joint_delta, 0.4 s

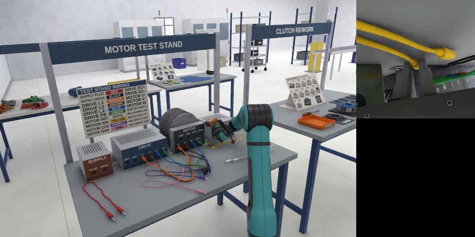R joints 34 17 101 56 73 -113, 761 -265 16, 45 65 -61, -82 57 0, 12. Base. Camera -438 643 735, 82 -46 -33, -51 -86 -5

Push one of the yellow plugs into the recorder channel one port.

R529481493492514524488
